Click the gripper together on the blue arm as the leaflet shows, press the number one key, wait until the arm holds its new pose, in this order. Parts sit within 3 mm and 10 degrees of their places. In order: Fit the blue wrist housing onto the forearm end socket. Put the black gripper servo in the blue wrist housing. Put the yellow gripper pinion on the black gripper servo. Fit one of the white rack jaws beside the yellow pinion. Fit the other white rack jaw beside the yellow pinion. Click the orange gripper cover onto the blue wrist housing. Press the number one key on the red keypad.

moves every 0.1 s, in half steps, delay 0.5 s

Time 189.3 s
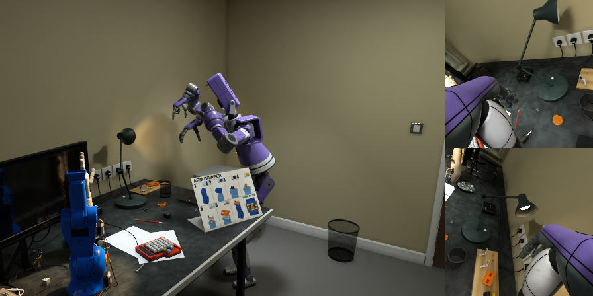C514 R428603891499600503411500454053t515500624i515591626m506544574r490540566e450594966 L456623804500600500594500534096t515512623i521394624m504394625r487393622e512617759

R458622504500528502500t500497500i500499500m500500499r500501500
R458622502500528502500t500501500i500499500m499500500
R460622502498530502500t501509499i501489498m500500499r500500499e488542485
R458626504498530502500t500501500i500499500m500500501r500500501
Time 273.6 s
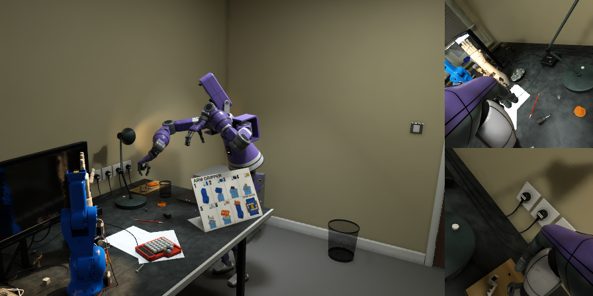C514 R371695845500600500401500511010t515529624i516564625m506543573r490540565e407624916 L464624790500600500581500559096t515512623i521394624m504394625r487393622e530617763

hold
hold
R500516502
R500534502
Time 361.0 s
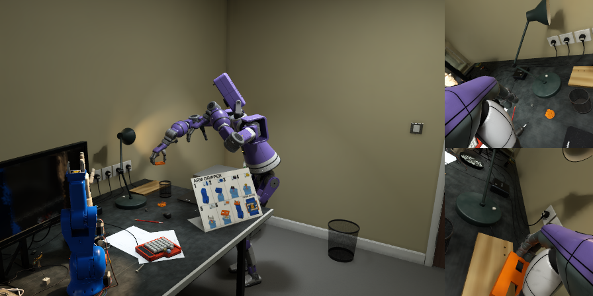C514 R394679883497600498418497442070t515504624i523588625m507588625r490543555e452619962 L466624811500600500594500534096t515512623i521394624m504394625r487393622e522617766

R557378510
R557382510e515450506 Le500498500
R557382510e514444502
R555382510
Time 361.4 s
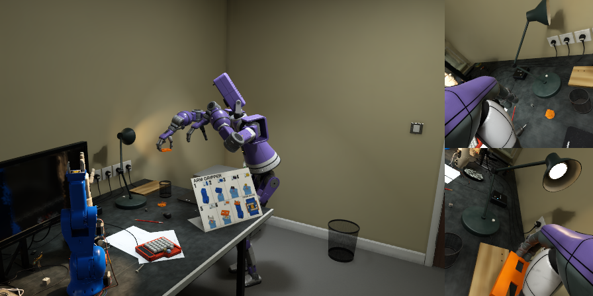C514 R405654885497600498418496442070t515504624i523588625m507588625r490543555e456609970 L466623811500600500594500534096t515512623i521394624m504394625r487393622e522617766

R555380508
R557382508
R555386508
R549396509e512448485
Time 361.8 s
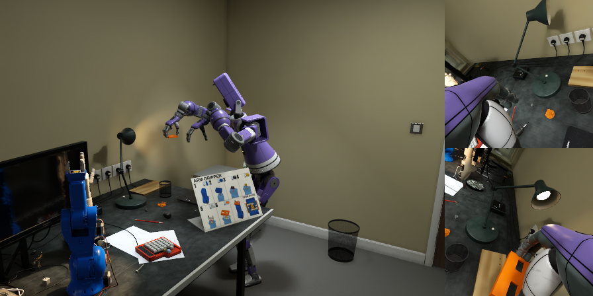C514 R417630888497600498418497442070t515504624i523588625m507588625r490543555e459600973 L466623811500600500594500534096t515512623i521394624m504394625r487393622e522617766

R541410508
R533434504
R525448503500502500500
R514468502
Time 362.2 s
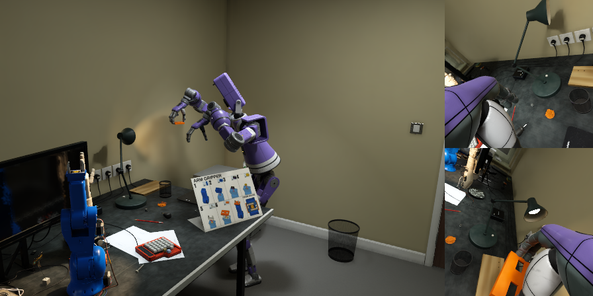C514 R428606890497600498418497442070t515504624i523588625m507588625r490543555e461590973 L466624811500600500594500534096t515512623i521394624m504394625r487393622e522617766

R506484501
R502496500
hold
hold
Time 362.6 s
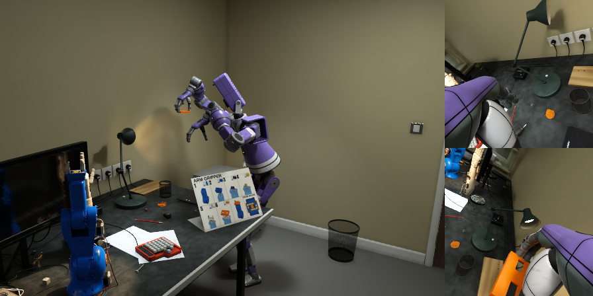C514 R437588891498600498418497442070t515504624i523588625m507588625r490543555e464581970 L466623811500600500594500534096t515512623i521394624m504394625r487393622e522617766

B497501503
B490504510
B480507521
B468510533
B458513543
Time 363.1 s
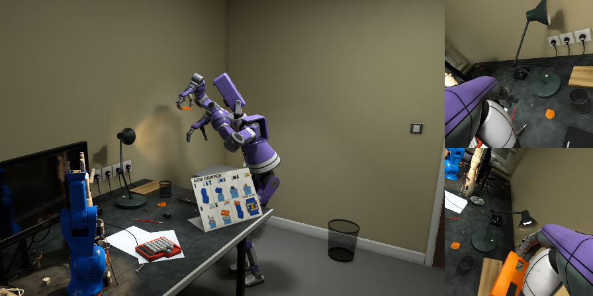C514 R439583892498600499418497443070t515504624i523588625m507588625r490543555e464579968 L466623811500600500594500534096t515512623i521394624m504394625r487393622e522617766

B449516551
B442518559
B437519563
B434520568
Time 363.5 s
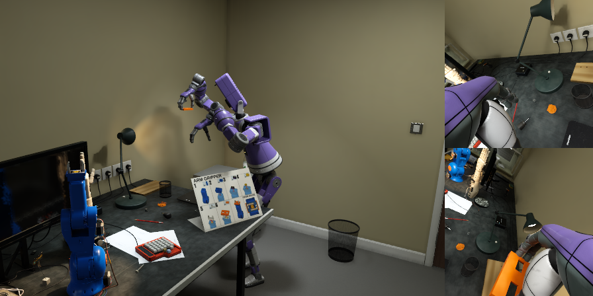C514 R444584887498600498420498440070t515504624i523588625m507588625r490543555e466579966 L474624808500600500593500538096t515512623i521394624m504394625r487393622e529617765

B432520569
B434519567
B437518563
B443517559
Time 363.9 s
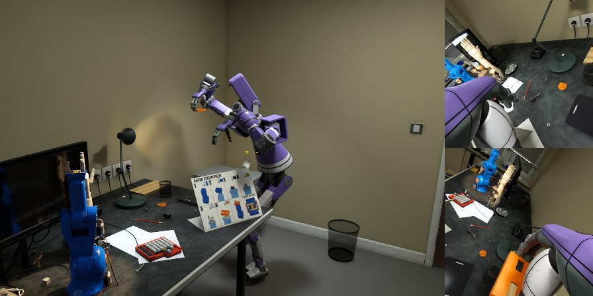C514 R469583872498600498430497428070t515504624i523588625m507588625r490543555e477579954 L510624798500600500586500551096t515512623i521394624m504394625r487393622e568617765

B449515553
B458513544
B467511534
B478508523
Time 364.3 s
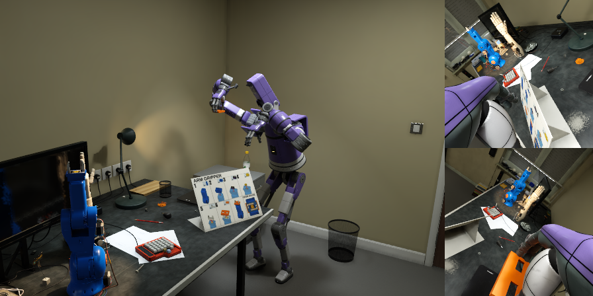C514 R503583859498600498446497416070t515504624i523588625m507588625r490543555e494579941 L558623795500600500574500567096t515512623i521394624m504394625r487393622e621617773

B489504512
B500502507
B508504511
B515509523
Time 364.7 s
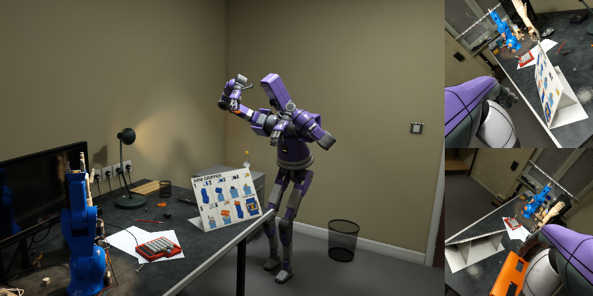C514 R529583854498600498458497409070t515504624i523588625m507588625r490543555e509579933 L593623798500600500564500577096t515512623i521394624m504394625r487393622e660617787

B521515536
B527520547
B532523556
B537526564
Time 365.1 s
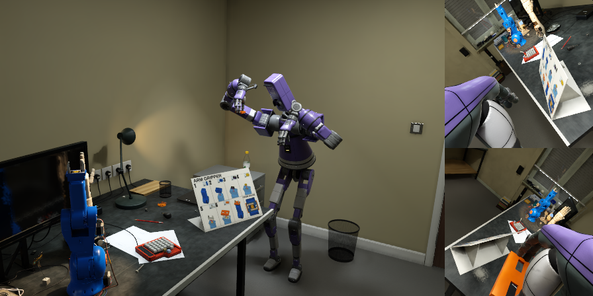C514 R534583852499600497462497408070t515504624i523588625m507588625r490543555e513579930 L600623799500600500561500579096t515512623i521394624m504394625r487393622e671617791

B541530572
B543532576
B545534579
B547535581
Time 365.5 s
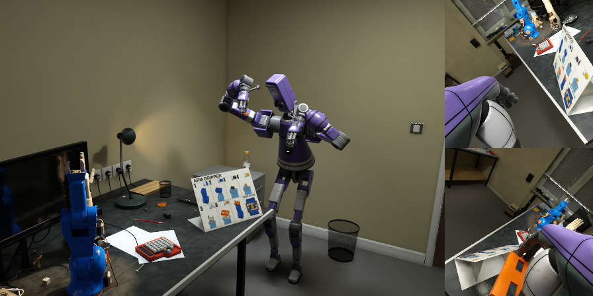C514 R540583830499600497472497404070t515504624i523588625m507588625r490543555e511579909 L612623784500600500552500586096t515512623i521394624m504394625r487393622e681617786

B547535582
B546534581
B544533578
B541530571
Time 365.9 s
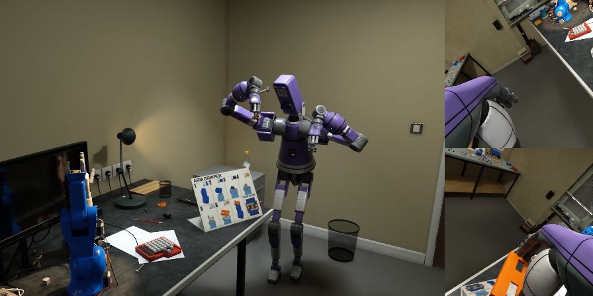C514 R559584791500600497493497400070t515504624i523588625m507588625r490543555e514579865 L639624761500600500533500594096t515512623i521394624m504394625r487393622e705617778

B538528566
B533523557
B528519548
B521515537
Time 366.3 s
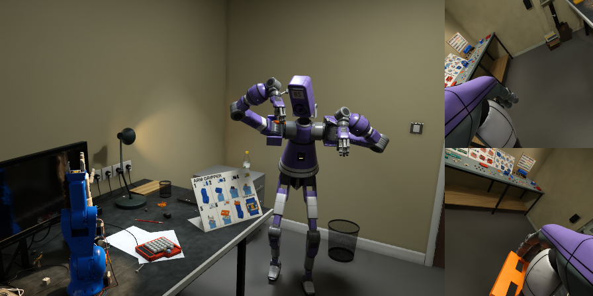C514 R589584753500600498516498401070t515504624i523588625m507588625r490543555e528579815 L674624743500600500510500600096t515512623i521394624m504394625r487393622e735617775

B515511526
B508505514
B503501504
B503500498
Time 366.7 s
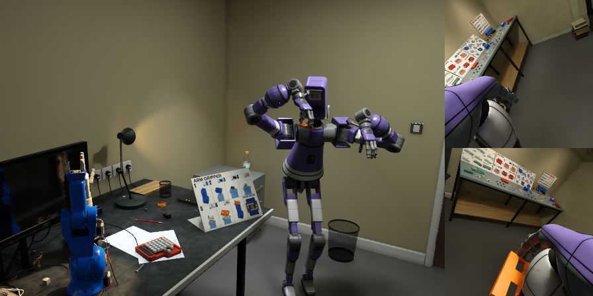C514 R619583730501600498534498406070t515504624i523588625m507588625r490543555e549579777 L703624735500600500492500600096t515512623i521394624m504394625r487393622e759617777

B506501495
B510502493
B514504491
B518504488
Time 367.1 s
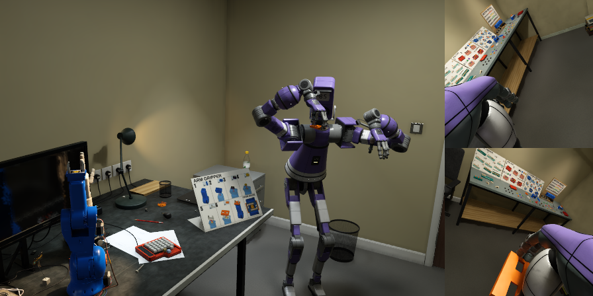C514 R631583723501600498540497408070t515504624i523588625m507588625r490543555e560579763 L715624734500600500485500599096t515512623i521394624m504394625r487393622e769617780

B521505486
B524505483
B528506481
B531507479
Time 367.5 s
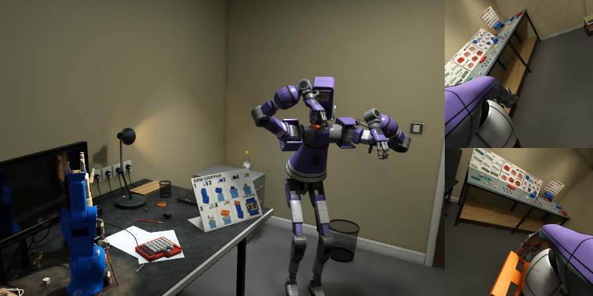C514 R629583721501600497539497408070t515504624i523588625m507588625r490543555e559579762 L713623730500600500487500599096t515512623i521394624m504394625r487393622e769617777

B535507477
B537507475
B540508472
B543509470
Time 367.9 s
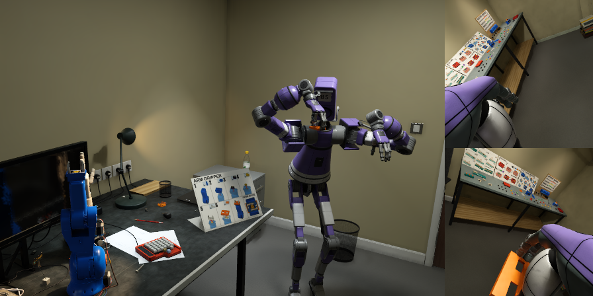C514 R627583714501600497535497406070t515504624i523588625m507588625r490543555e560579758 L712623720500600500491500600096t515512623i521394624m504394625r487393622e770617764

B546510468
B549510467
B552510465
B554510463
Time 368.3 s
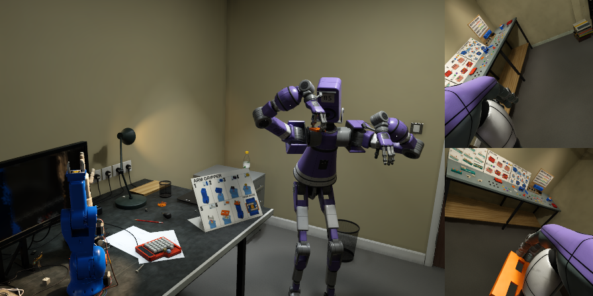C514 R624583702501600497528497404070t515504624i523588625m507588625r490543555e559579751 L709623702500600500498500600096t515512623i521394624m504394625r487393622e770617743

B557511460
Ri501493500m499492500 B559512459
B562512457
B565512456
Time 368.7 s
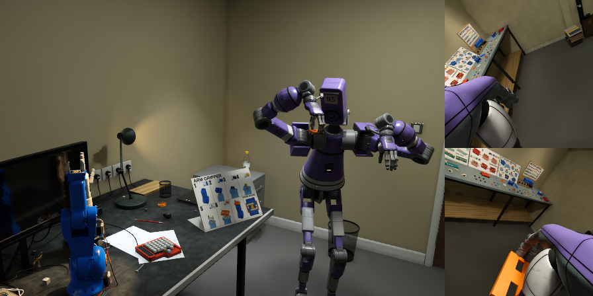C514 R619583687500600497519497402070t515504624i523588625m507588625r490543555e559579742 L703623678500600500507500600096t515512623i521394624m504394625r487393622e767617715

B566512456
B568513454
B570513452
B571513451
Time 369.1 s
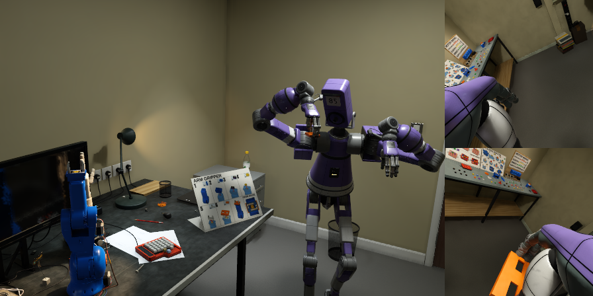C514 R610583669500600497507497400070t515504624i524588625m506588625r490543555e556579731 L692623651500600500519500598096t515512623i521394624m504394625r487393622e761617681

B572513450
B575514448
B575514449
B576514449
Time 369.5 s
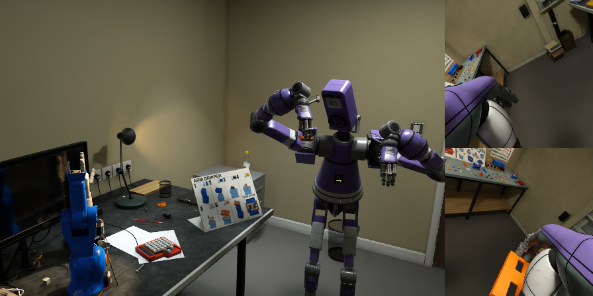C514 R597583650500600497494497400070t515504624i524588625m506588626r490543555e552579718 L676623621500600500531500595096t515512623i521394624m504394625r487393622e748617642

B577514447
B579514445
B579514446
B579514447
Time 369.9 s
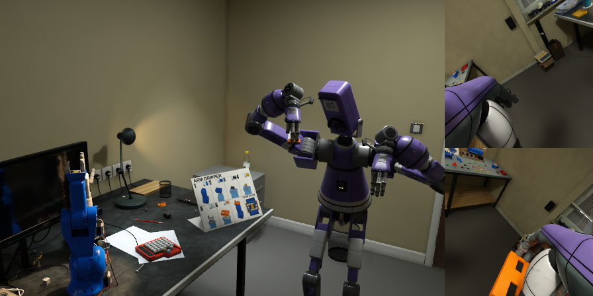C514 R580583630499600497480497402070t515504624i524588625m506588626r490543555e546579705 L654623590500600500545500589096t515512623i521394624m504394625r487393622e729617601

B578515447
Ri499493500 B579515445
B580514445
B580514445
